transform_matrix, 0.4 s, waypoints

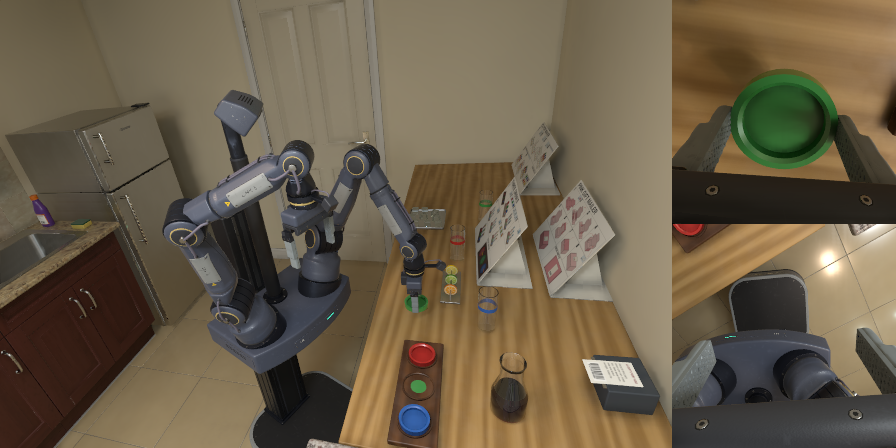R 359 -115 504, 0 0 -100, 0 -100 0, 110. L 389 273 80, 0 1 -100, 46 -89 0, 78. Base. Camera 952 -629 991, -62 62 -48, 75 64 -13
right matrix: 1.000 0.000 -0.002 0.359 0.000 -1.000 -0.002 -0.115 -0.002 0.002 -1.000 0.504; gripper: 0.110
left matrix: 0.887 0.462 0.003 0.389 0.462 -0.887 0.006 0.273 0.006 -0.004 -1.000 0.080; gripper: 0.078
base: 0.000 0.000 0.000

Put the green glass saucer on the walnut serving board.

right matrix: 1.000 0.000 -0.001 0.359 0.000 -1.000 0.000 -0.116 -0.001 0.000 -1.000 0.504
left matrix: 0.897 0.443 0.006 0.468 0.443 -0.897 0.003 0.141 0.007 0.001 -1.000 0.085; gripper: 0.074
